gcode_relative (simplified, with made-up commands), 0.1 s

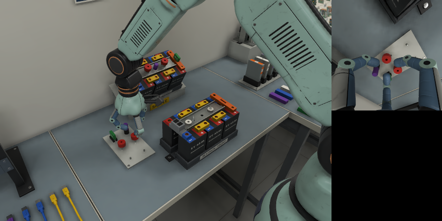R 491 139 52, 0 0 -100, -29 96 0, 36, tips 0 -26 133, 22 13 133, -23 13 133. Base. Camera -11 444 584, 59 -52 -62, -67 -74 -1

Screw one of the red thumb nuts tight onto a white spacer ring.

G91 G1 X-0.4 Y-0.3 Z-6.6 A0.0 B0.0 C-0.2 S35.6
